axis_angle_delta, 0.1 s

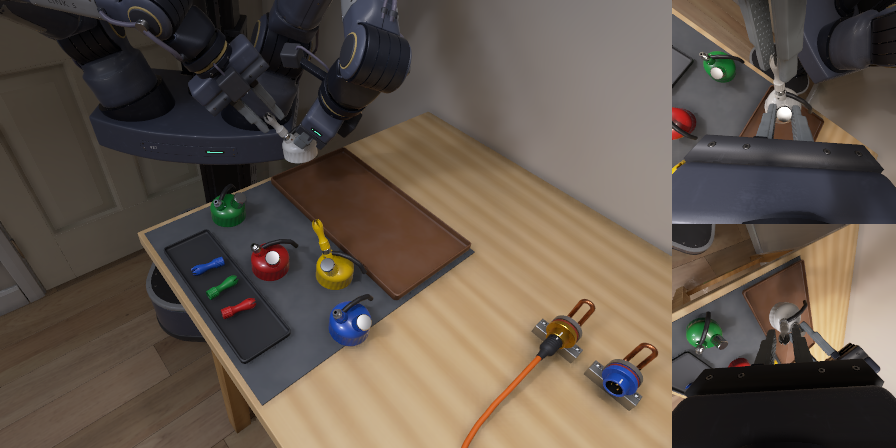R 370 214 168, -16 58 -80, -36 72 60, 23. L 373 275 144, -45 -38 -81, -87 39 30, 21. Camera 986 299 545, -71 5 -70, -1 100 8

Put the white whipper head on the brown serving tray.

right position: 0.0 0.0 -0.1; rotation: 0.17 -0.58 0.80 28.9
left position: 0.0 0.0 0.0; rotation: -0.75 0.62 -0.25 0.1; gripper: 0.0
